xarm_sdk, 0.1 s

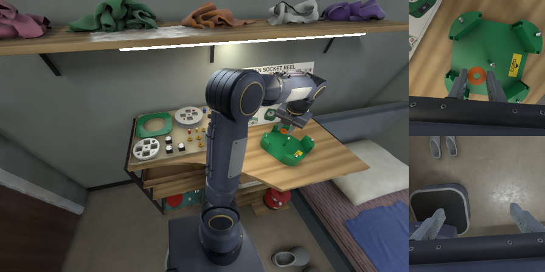R 329 -348 842, 0 0 -100, 0 -100 0, 110. L 423 432 883, 17 11 -98, 52 -86 0, 31. Base. Head 78 47. Camera -13 78 1309, 14 67 -73, 98 -20 0
right.set_servo_cartesian([328.5, -348.3, 841.7, -180.0, 0.1, 0.0])
right.set_gripper_position(850)
left.set_servo_cartesian([423.0, 431.5, 883.5, -180.0, -11.7, 31.1])
left.set_gripper_position(242)
base.move(0.0, 0.0, 0.0)
head.move(78.5, 47.0)

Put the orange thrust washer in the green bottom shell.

right.set_servo_cartesian([328.7, -348.5, 841.6, -179.9, 0.1, 0.0])
left.set_servo_cartesian([448.5, 411.1, 879.7, -180.2, -12.1, 26.8])
left.set_gripper_position(223)
base.move(0.1, 0.0, 0.0)
head.move(78.4, 47.0)
